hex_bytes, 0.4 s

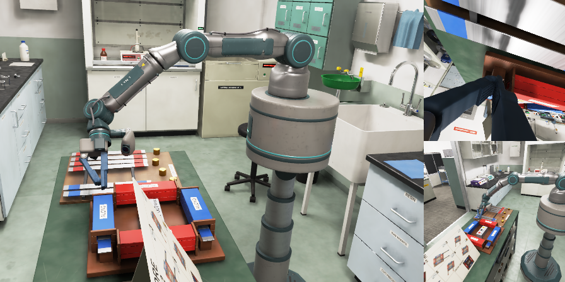R -301 537 1011, 19 69 -70, 96 0 27, 0. Base. Camera 1492, 2 35 94, 100 -6 0

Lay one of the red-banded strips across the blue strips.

79380273A7FE7C080CFFF800800800
